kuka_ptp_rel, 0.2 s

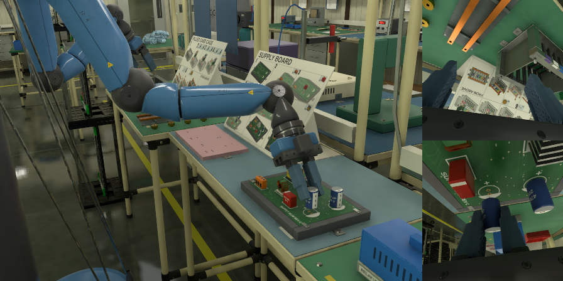R joints 25 18 73 -37 -78 72, 493 -555 68, -4 -63 -78, 100 -7 0, 24. L joints 23 -7 135 0 -98 1, 430 363 214, 47 19 -86, -40 92 -1, 94. Torso joints 741. Camera -10 -1148 468, 40 85 -34, 90 -44 -4

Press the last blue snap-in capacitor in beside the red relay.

R: PTP_REL {A1 0.04, A2 0.34, A3 -0.78, A4 -0.08, A5 0.12, A6 0.23}
R: GRIP(0.6)
L: PTP_REL {A1 -0.20, A2 0.01, A3 0.03, A4 -0.14, A5 -0.03, A6 0.13}
